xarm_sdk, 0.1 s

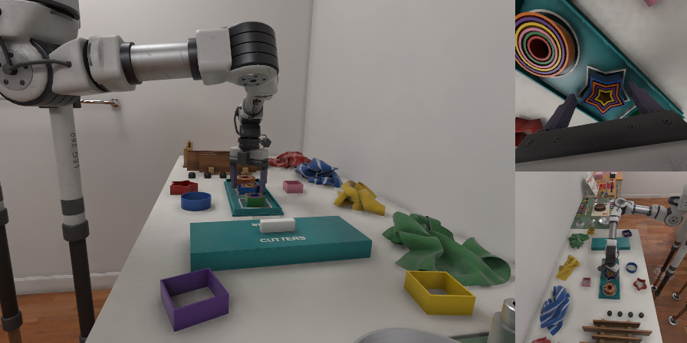R 498 435 33, 0 1 -100, 98 -22 0, 90. Base. Camera 727 -426 272, -22 95 -21, 97 23 4
arm.set_servo_cartesian([497.7, 434.9, 33.2, -179.8, -0.4, 77.2])
arm.set_gripper_position(697)
base.move(0.0, 0.0, 0.0)

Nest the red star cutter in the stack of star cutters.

arm.set_servo_cartesian([497.6, 434.8, 33.4, -179.8, -0.4, 77.2])
arm.set_gripper_position(719)
base.move(0.1, 0.3, 0.0)
